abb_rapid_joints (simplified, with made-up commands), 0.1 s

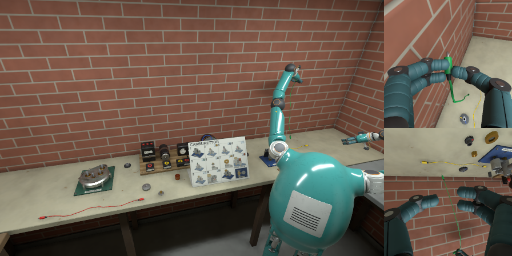R joints 99 84 -56 107 124 -51 -113, 533 -119 241, 28 75 -59, -92 38 5, 26, tips 0 -22 129, 12 21 130, -12 21 130. L joints 150 56 -73 28 -90 78 -108, 700 303 579, 84 -15 -52, -30 -93 -22, 4, tips 0 13 130, 12 -6 129, -12 -10 131. Torso joints 418. Base. Camera -1100 92 971, 73 50 -46, 57 -82 1
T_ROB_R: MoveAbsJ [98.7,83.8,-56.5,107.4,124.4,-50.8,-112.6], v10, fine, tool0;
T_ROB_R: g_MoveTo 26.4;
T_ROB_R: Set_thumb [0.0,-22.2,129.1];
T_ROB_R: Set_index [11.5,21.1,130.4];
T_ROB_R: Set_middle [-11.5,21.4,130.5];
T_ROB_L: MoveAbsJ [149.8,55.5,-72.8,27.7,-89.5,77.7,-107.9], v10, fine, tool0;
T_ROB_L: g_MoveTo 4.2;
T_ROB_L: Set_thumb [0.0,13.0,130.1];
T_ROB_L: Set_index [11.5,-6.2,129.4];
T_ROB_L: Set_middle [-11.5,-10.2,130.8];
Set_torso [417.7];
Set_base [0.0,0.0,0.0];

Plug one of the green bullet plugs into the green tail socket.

T_ROB_R: Set_middle [-11.5,21.4,130.2];
T_ROB_L: g_MoveTo 0.7;
T_ROB_L: Set_thumb [0.0,10.6,128.9];
T_ROB_L: Set_index [11.5,-6.7,130.0];
T_ROB_L: Set_middle [-11.5,-5.4,127.8];
Set_base [-0.2,0.1,0.0];
